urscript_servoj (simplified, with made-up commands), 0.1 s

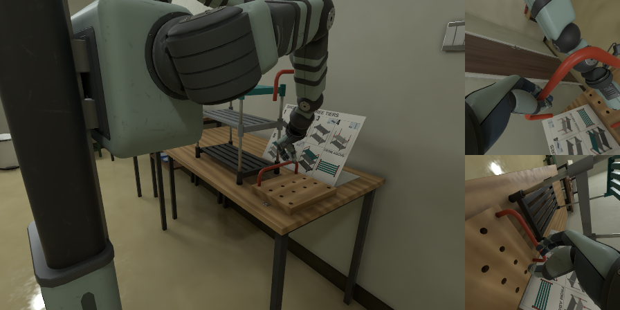R joints 112 -10 14 83 -16 4 -69, 573 22 837, 34 -8 -94, 23 97 0, 28, tips 12 18 104, 20 59 105, 5 59 105, -8 34 55. L joints 143 4 23 82 -15 -33 -68, 584 10 1117, 36 3 -93, -10 100 0, 0, tips 12 -37 104, 21 -43 106, 6 -44 104, -9 -36 47. Torso joints 725. Base. Camera -137 -493 1147, 62 72 -33, 76 -65 1
right: servoj([1.9607, -0.1679, 0.2369, 1.4450, -0.2875, 0.0622, -1.1967])
right: rq_move(166)
right: set_thumb([0.012, 0.018, 0.104])
right: set_index([0.020, 0.059, 0.105])
right: set_middle([0.005, 0.059, 0.105])
right: set_ring([-0.008, 0.034, 0.055])
left: servoj([2.4992, 0.0776, 0.4021, 1.4365, -0.2618, -0.5737, -1.1895])
left: rq_move(255)
left: set_thumb([0.012, -0.037, 0.104])
left: set_index([0.021, -0.043, 0.106])
left: set_middle([0.006, -0.044, 0.104])
left: set_ring([-0.009, -0.036, 0.047])
set_torso([0.725])
set_base([0.000, 0.000, 0.0000])

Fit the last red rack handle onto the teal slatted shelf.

right: servoj([1.9231, -0.2355, 0.2906, 1.3549, -0.2158, 0.0402, -1.1452])
right: set_thumb([0.013, 0.018, 0.104])
left: servoj([2.5640, 0.1249, 0.3970, 1.3836, -0.2703, -0.7020, -1.1646])
left: rq_move(253)
left: set_thumb([0.014, -0.047, 0.101])
left: set_index([0.019, -0.037, 0.104])
left: set_middle([0.005, -0.042, 0.103])
